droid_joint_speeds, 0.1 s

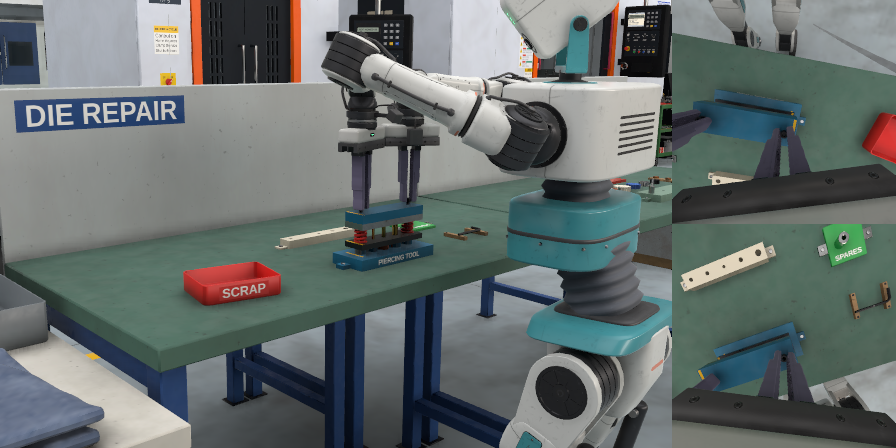R joints 98 13 -86 87 -83 96 -70, 449 -5 138, 0 0 -100, -57 -82 0, 11. L joints 119 31 -115 97 114 -79 70, 467 144 138, 0 0 -100, -20 98 0, 12. Torso joints 374. Base. Camera -593 1431 448, 65 -73 -21, -75 -66 1

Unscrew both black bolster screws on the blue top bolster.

[-0.05, -0.01, 0.09, 0.00, -0.05, 0.07, -2.08, 0.94, 0.12, -0.07, -0.14, -0.03, 0.14, 0.06, 2.02, 0.94, 0.001, 0.000, 0.000, 0.00]
